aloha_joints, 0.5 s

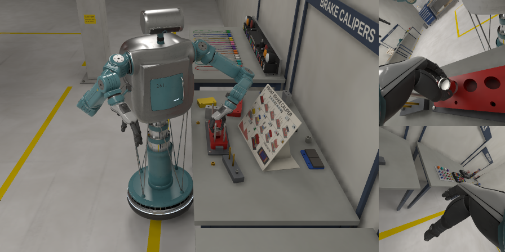R joints 73 47 -23 85 58 -96 4, 584 -386 318, 0 0 -100, 98 18 0, 96, tips 15 -12 123, 21 106 124, 4 106 125. L joints 53 48 -54 109 87 -71 -42, 420 148 91, 0 0 -100, 0 100 0, 33, tips 16 -22 124, 24 -70 126, 6 -70 125. Torso joints 298. Base. Camera 1676 -768 1074, -73 43 -53, 50 86 1
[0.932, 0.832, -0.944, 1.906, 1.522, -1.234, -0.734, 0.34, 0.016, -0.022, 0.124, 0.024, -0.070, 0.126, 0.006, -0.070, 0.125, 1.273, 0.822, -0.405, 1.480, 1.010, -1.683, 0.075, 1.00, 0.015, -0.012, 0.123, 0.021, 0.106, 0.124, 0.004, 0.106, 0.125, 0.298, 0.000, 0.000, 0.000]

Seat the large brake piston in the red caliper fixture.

[0.911, 0.819, -0.957, 1.888, 1.501, -1.213, -0.749, 0.17, 0.018, -0.050, 0.116, 0.023, -0.056, 0.122, 0.005, -0.056, 0.121, 1.273, 0.822, -0.405, 1.480, 1.010, -1.683, 0.075, 1.00, 0.015, -0.012, 0.123, 0.021, 0.106, 0.124, 0.004, 0.106, 0.125, 0.298, 0.000, 0.000, 0.000]
